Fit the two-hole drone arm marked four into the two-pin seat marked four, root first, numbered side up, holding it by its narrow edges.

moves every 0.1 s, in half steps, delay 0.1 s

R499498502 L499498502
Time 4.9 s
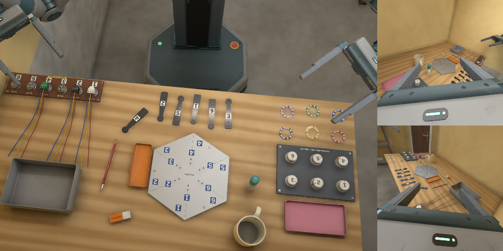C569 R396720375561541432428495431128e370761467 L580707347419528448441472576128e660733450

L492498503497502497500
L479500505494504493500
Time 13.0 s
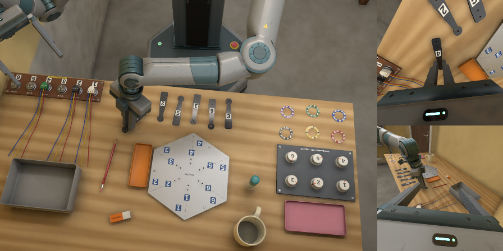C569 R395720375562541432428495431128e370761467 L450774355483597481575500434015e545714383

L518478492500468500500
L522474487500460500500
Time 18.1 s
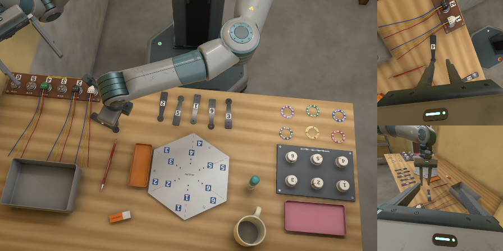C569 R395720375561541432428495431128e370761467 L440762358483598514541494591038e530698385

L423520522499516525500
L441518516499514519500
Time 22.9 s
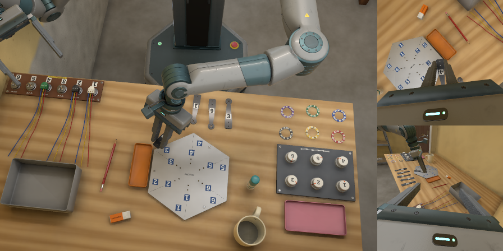C569 R395720375562541432428496431128e370761467 L478760334477593471421500561023e574698378

L571510471501454498500
L571514471501456498500
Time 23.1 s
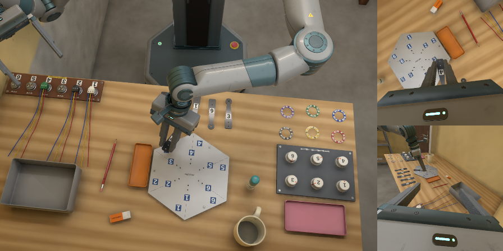C569 R395720375562541432428496431128e370761467 L484761331482593469412499548023e577699378

L567516474500456500500
L562520476502458501500
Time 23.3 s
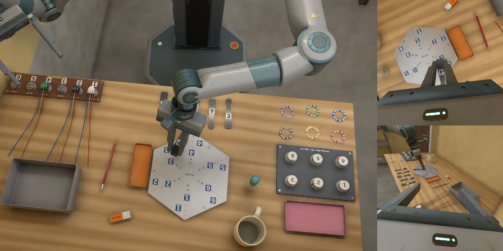C569 R395720375562541432428496431128e370761467 L492763328488594467405500532023e580699379

L552522481502464501500
L539524487501472498500
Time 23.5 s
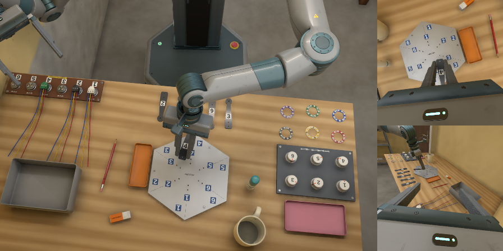C569 R395720375562541432428495431128e370761467 L496764326491594466403499523023e581700379

L527524491501478498500
L517520496
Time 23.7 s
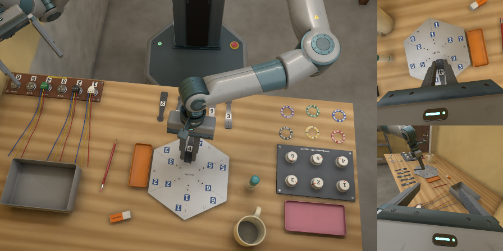C569 R395720375562541432428495431128e370761467 L499767325495594466401500514023e582701379

L509516499500494500500
hold
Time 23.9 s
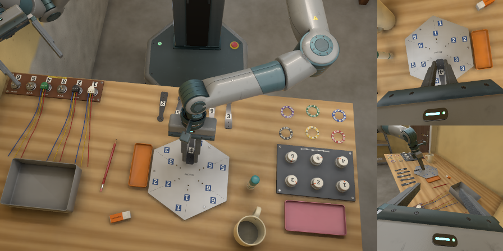C569 R395720375562541432428496431128e370761467 L500769324496594466401500510023e582703379

L504504501
hold
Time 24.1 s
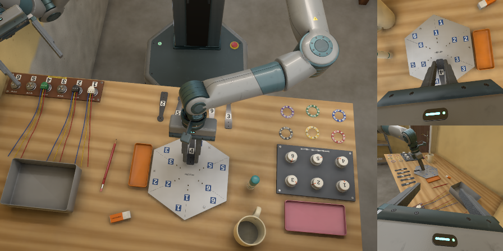C569 R395720375562541432428496431128e370761467 L500770324496594466401500510023e582703379

hold
hold
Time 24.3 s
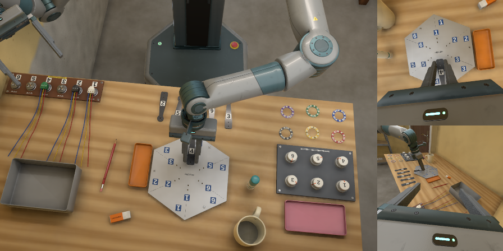C569 R395720375562541432428495431128e370761467 L500770324496594466401500510023e582703379

L501500503
L501502503
L501506503498500499500
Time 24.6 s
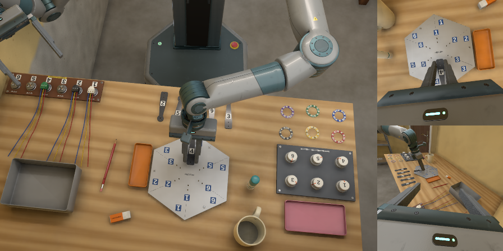C569 R395720375562541432428495431128e370761467 L500770324496594466401500510023e582704379

L501506503
L501506503
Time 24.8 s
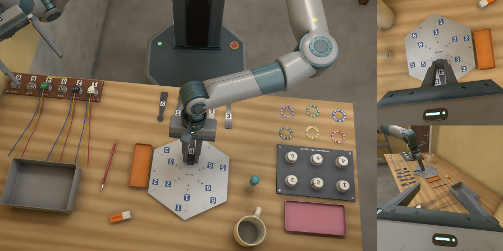C569 R395720375562541432428495431128e370761467 L500771324497594465401500510023e582704379

L501504503
L501506503
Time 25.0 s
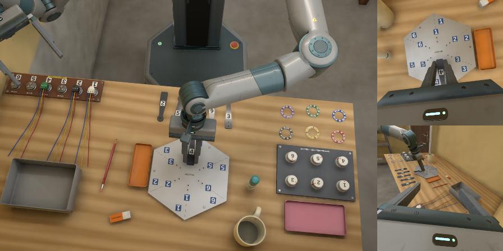C569 R395720375562541432428495431128e370761467 L500772325497594465401500510023e582705379

L501506503
L501508503
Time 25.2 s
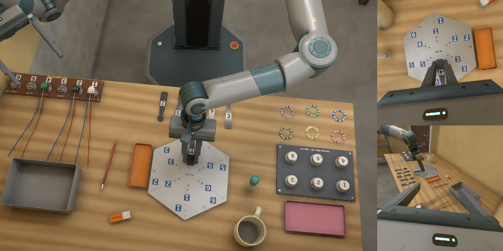C569 R395720375562541432428495431128e370761467 L500772325497594465401500510023e582705379

L501508503
L501508503
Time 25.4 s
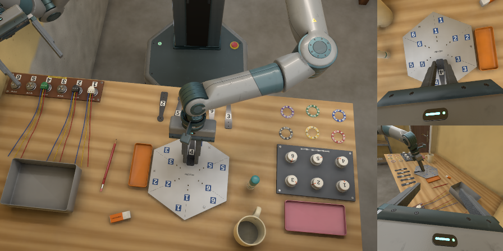C569 R395720375562541432428495431128e370761467 L500773325497594465401500510023e582705379

L501508503
hold
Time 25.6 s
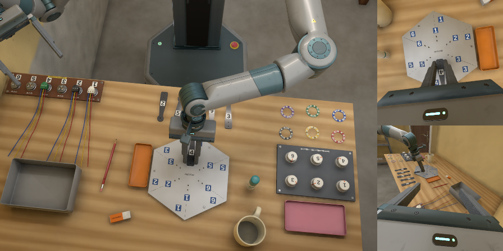C569 R395720375562541432428495431128e370761467 L500774325497594465401500510023e582706379

hold
L501502503500500500517
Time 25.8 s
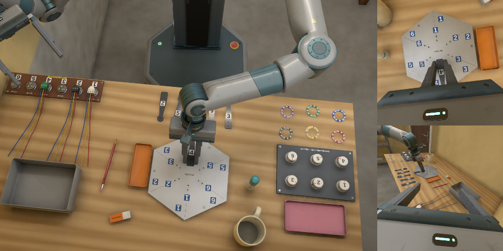C569 R395720375562541432428495431128e370761467 L500774325497594465401500510023e582706379

hold
hold
